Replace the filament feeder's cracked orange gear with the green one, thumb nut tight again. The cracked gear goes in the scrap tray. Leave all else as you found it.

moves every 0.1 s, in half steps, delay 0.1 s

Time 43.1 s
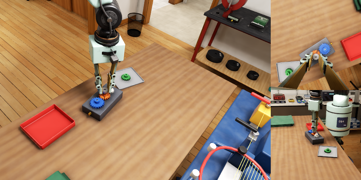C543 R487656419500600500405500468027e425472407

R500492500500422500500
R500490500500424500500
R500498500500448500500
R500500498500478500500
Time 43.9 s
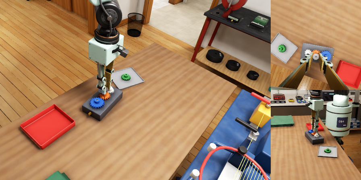C543 R487655419500600500453500412027e424471406

R502470500
R515466491
R534476479
R558490463
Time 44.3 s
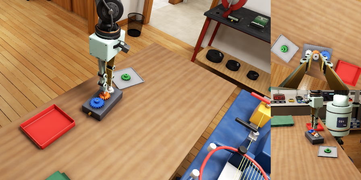C543 R489649417501600500453500412027e421468405

R575498453
R583504450
R581512454
R560538464
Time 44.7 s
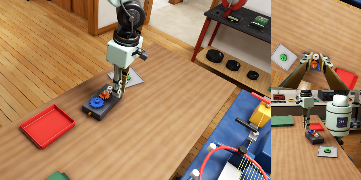C543 R505649408498600501453500412027e429474400

R539566476
R519586490
R506592497
R498580500
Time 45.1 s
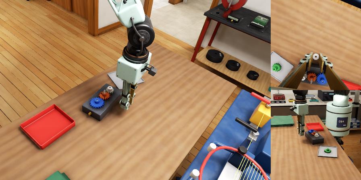C543 R512663403498600501453500412027e440484397

R496560500
R496538502
R500526502
R500512500
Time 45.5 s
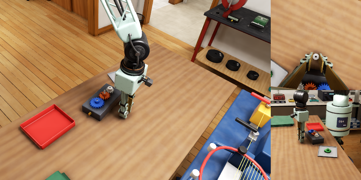C543 R512675403500600500453500412027e447492398

R500502500
hold
hold
R500502500500500500511
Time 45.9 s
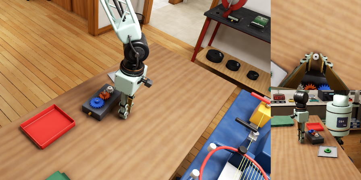C543 R512676403500600500453500412027e448492398

hold
hold
hold
hold
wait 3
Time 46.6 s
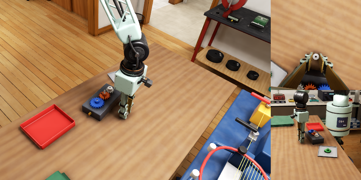C543 R512676403500600500453500412033e448492398

hold
hold
R500494500
R500478500500502500500
R500456500500514500500
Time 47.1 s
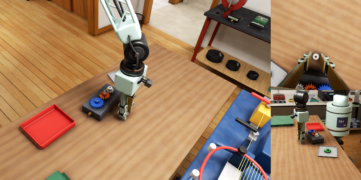C543 R512675403500600500453500412038e448492398

R500434500500538500500
R498422502500558500500
R496418504500566502500
R483426510500568502503
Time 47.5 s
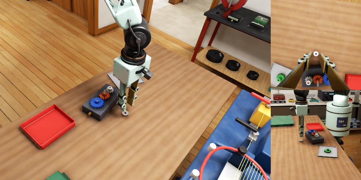C543 R512661404501600500428501431038e440484397

R460448522500568502500
R440468536500568502500
R431486544500568502500
R429498543500566502500
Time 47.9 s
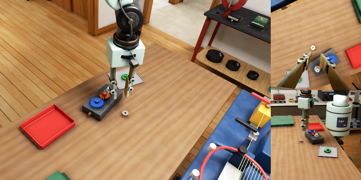C543 R502650409501600500403501476041e430474399

R430502541502558502500
R438504536502542502500
R457504526502522504500
R475506514
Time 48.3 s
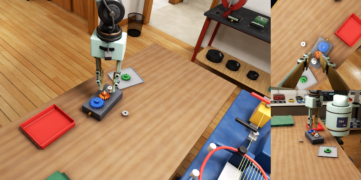C543 R488651417502600500401502514041e422469405

R491506505
hold
hold
hold
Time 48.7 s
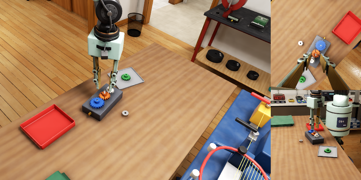C543 R487651419500600500401500514041e422469406

R500500500500500500500
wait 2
R500514500500500500492
R500530500
R502540500
